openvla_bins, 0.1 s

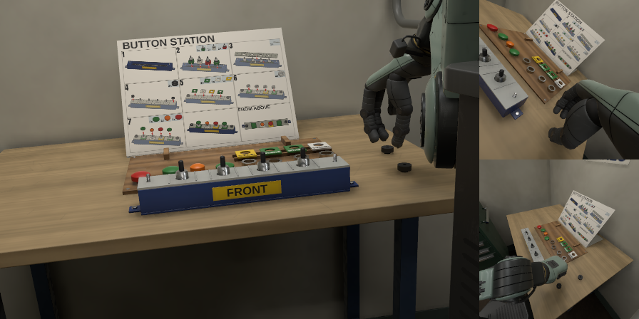R 277 -46 968, 6 95 29, -41 -24 88, 31, tips 20 31 149, 31 82 150, 8 82 150, -13 48 79. Base. Camera 331, -7 -95 -29

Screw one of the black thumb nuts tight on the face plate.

140 132 132 128 125 128 73 128 128 128 128 128 128 128 128 128 128 128 128 128 128 128
